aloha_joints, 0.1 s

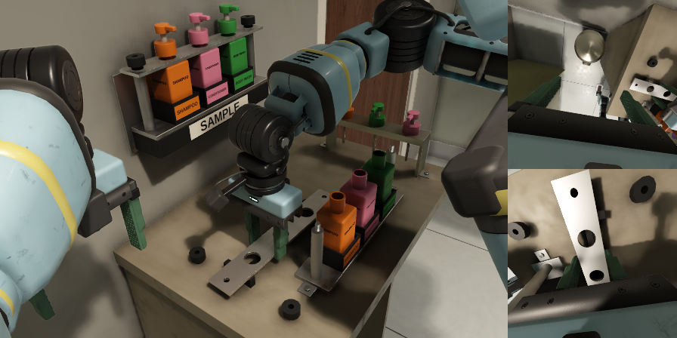R joints 132 2 -106 86 -79 75 -5, 484 54 828, 0 0 -100, 100 -7 0, 45. L joints 140 56 -92 99 102 -101 44, 518 322 978, 0 0 -100, 0 -100 0, 110. Torso joints 330. Base. Camera 162 465 1309, 54 -65 -54, -79 -61 -6
[2.435, 0.970, -1.606, 1.721, 1.773, -1.755, 0.768, 1.00, 2.298, 0.042, -1.851, 1.500, -1.378, 1.311, -0.091, 0.41, 0.330, 0.000, 0.000, 0.000]

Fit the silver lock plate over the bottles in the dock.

[2.436, 0.970, -1.606, 1.722, 1.773, -1.755, 0.768, 1.00, 2.314, 0.046, -1.837, 1.503, -1.364, 1.327, -0.093, 0.35, 0.330, 0.000, 0.000, 0.000]
